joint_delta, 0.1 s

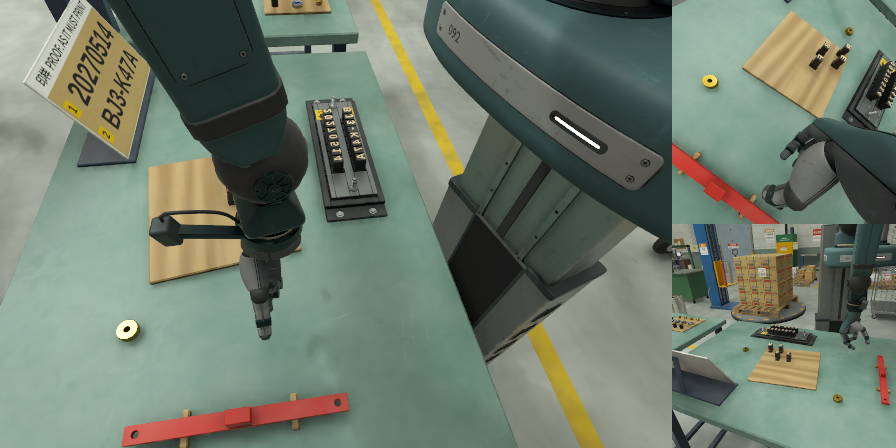R joints 4 58 134 -14 106, 361 8 111, 23 56 -79, -26 -75 -61, 27, tips 15 18 124, 15 76 125, 7 43 74. Torso joints 930. Base. Camera 378 206 555, -29 -52 -80, -90 43 4

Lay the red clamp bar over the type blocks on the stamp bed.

R476516506377293500t500500500i500499500m500500500
